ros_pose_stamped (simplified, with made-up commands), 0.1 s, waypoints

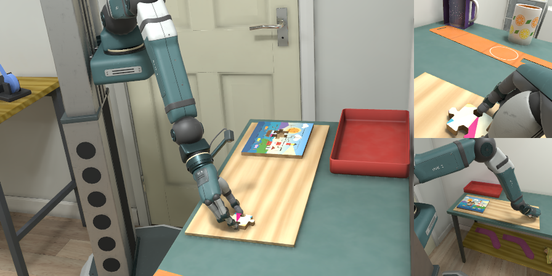R 338 -643 24, 53 -16 -84, -26 -97 2, 26, tips 16 16 125, 15 72 126, 7 43 74. Camera 304 -1659 699, -1 91 -42, 99 -4 -10
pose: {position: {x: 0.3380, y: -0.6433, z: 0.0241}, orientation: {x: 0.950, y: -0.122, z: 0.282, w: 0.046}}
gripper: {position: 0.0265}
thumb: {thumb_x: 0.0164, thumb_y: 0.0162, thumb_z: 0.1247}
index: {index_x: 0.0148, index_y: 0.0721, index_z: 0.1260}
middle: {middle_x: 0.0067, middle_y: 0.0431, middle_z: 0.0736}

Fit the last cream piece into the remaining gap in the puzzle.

pose: {position: {x: 0.3393, y: -0.6475, z: 0.0248}, orientation: {x: 0.987, y: 0.154, z: 0.032, w: 0.008}}
gripper: {position: 0.0117}
thumb: {thumb_x: 0.0154, thumb_y: 0.0201, thumb_z: 0.1236}
index: {index_x: 0.0159, index_y: 0.0677, index_z: 0.1249}
middle: {middle_x: 0.0067, middle_y: 0.0431, middle_z: 0.0711}
